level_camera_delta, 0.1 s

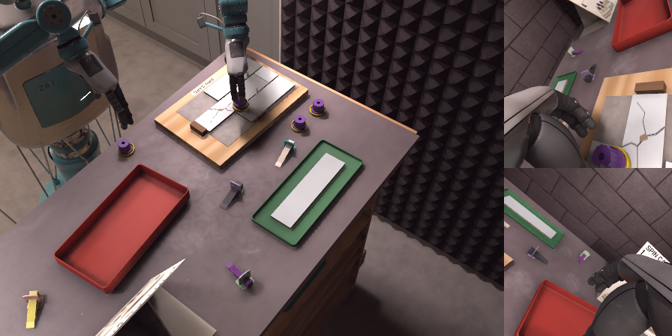R -339 880 866, 0 100 0, 69 0 -73, 96, tips 15 -12 123, 21 106 124, 4 106 125. L -75 1030 1071, 0 100 1, -14 -1 99, 49, tips 15 -15 125, 24 -79 125, 6 -79 125. Base. Camera 1130, -3 79 62, 100 3 0

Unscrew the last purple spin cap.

R500500500 L504500501500546500501t500500500i500500500m500500500 B500500500
